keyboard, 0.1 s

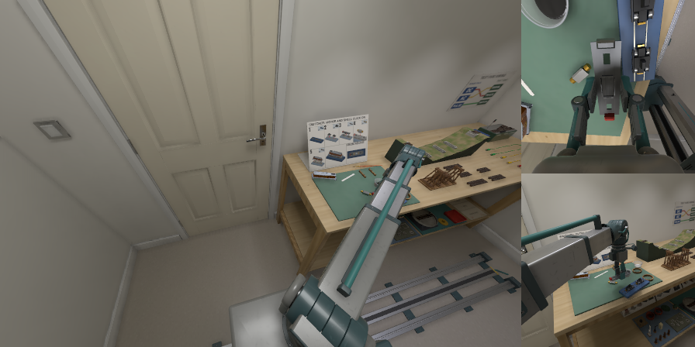R 609 669 562, -1 100 0, 36 1 -93, 31. Base. Camera 756, 0 70 72, 100 0 0

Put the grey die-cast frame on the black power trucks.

> d13 f6 s6 q1 x30
